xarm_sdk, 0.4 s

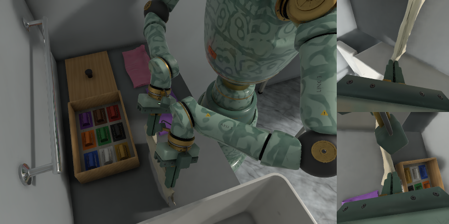R 453 188 130, 38 42 -82, 91 -3 41, 2. L 456 367 132, 37 43 -82, -92 3 -40, 3. Base. Camera 540 583 782, -21 -55 -81, -94 35 -1
right.set_servo_cartesian([452.7, 188.1, 130.1, 153.8, -23.5, 99.2])
right.set_gripper_position(19)
left.set_servo_cartesian([456.0, 366.8, 131.9, -154.2, 23.9, -81.1])
left.set_gripper_position(19)
base.move(0.0, 0.0, 0.0)

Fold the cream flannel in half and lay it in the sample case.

right.set_servo_cartesian([454.1, 187.6, 111.2, 152.5, -23.3, 99.3])
right.set_gripper_position(0)
left.set_servo_cartesian([456.4, 367.2, 113.0, -153.1, 23.5, -80.7])
left.set_gripper_position(0)
base.move(0.1, 0.0, 0.0)
